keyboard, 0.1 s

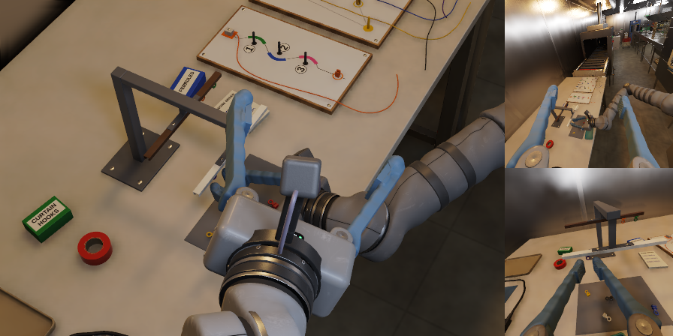R -90 1010 740, -82 26 50, 52 0 85, 17. L 27 538 437, 23 25 94, 90 31 -30, 124. Camera 1142, -4 79 61, 100 5 0

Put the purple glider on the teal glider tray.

R> a2 w1
